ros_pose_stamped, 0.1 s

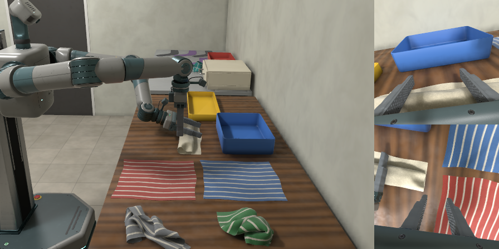R 759 -309 129, 0 0 -100, -1 -100 0, 45. L 847 -76 35, 95 -1 -32, -2 -100 -1, 109. Base. Camera 754 -1606 676, 2 93 -37, 100 -2 2
right_pose: {position: {x: 0.7590, y: -0.3090, z: 0.1285}, orientation: {x: -1.000, y: 0.004, z: -0.002, w: 0.001}}
right_gripper: {position: 0.0449}
left_pose: {position: {x: 0.8467, y: -0.0757, z: 0.0348}, orientation: {x: 0.813, y: -0.009, z: 0.583, w: 0.001}}
left_gripper: {position: 0.1092}
base: {forward: 0.0000, left: 0.0000, turn_left: 0.000}

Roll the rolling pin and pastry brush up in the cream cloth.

right_pose: {position: {x: 0.7595, y: -0.3089, z: 0.1280}, orientation: {x: -1.000, y: 0.004, z: -0.002, w: 0.000}}
left_pose: {position: {x: 0.8516, y: -0.0749, z: 0.0275}, orientation: {x: 0.813, y: -0.006, z: 0.582, w: 0.004}}
left_gripper: {position: 0.1093}
base: {forward: 0.0000, left: 0.0002, turn_left: 0.000}
